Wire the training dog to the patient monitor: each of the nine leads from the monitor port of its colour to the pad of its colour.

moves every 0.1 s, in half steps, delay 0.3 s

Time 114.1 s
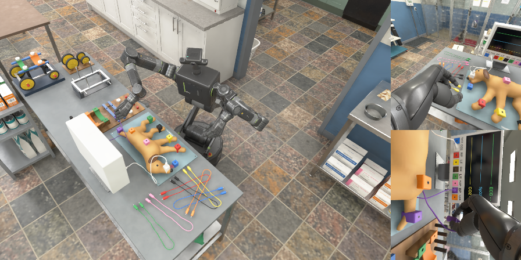C550 R388819539426567499492489401002t516535624i517558625m507545563r490543556l478542551e399771637 L525801497434574512518500598010t515471624i515435626m506457574r490460566l479461559e616818539

R504552502509490513500
R504540502
R502526502500498500500
R502516502
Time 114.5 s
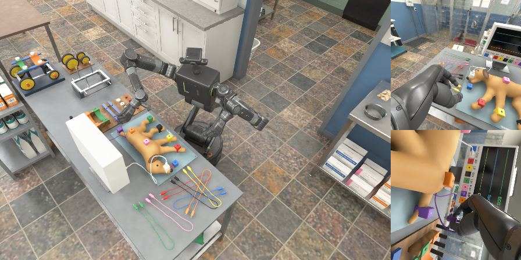C550 R389830541418557497503499400002t516535624i517558625m507545563r490543556l478542551e398774635 L525800498434574512518500598010t515471624i515435626m506457574r490460566l479461559e616818539

R500506502
hold
hold
R498508502498500500500
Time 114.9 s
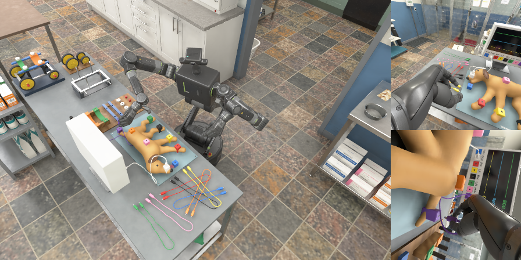C550 R390835541417556496505500400002t516535624i517558625m507545563r490543556l478542551e398776633 L525800498434574512518500598010t515471624i515435626m506457574r490460566l479461559e616818539

R496516504494500498500
R496520504
R496514504e490520501
R498510502e488520503
R498510504e490520501
